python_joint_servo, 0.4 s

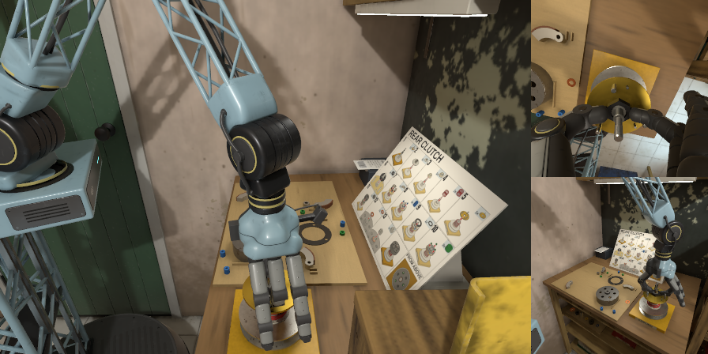R joints 25 34 -25 113 25 37 34, 486 -427 121, 1 0 -100, -19 -98 0, 30, tips 0 -29 157, 30 110 168, 0 25 160, -30 109 168. Torso joints 530. Camera 329 -831 570, 31 83 -46, 93 -37 -4
arm.servo_j([0.439, 0.601, -0.443, 1.975, 0.431, 0.645, 0.600])
arm.gripper.move(0.030)
arm.move_thumb(0.000, -0.029, 0.157)
arm.move_index(0.030, 0.110, 0.168)
arm.move_middle(0.000, 0.025, 0.160)
arm.move_ring(-0.030, 0.109, 0.168)
torso.move(0.530)

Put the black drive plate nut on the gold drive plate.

arm.servo_j([0.278, 0.660, -0.652, 1.975, 0.627, 0.698, 1.296])
arm.gripper.move(0.015)
arm.move_thumb(0.000, -0.026, 0.156)
arm.move_index(0.030, 0.109, 0.169)
arm.move_middle(0.000, 0.021, 0.159)
arm.move_ring(-0.030, 0.110, 0.168)
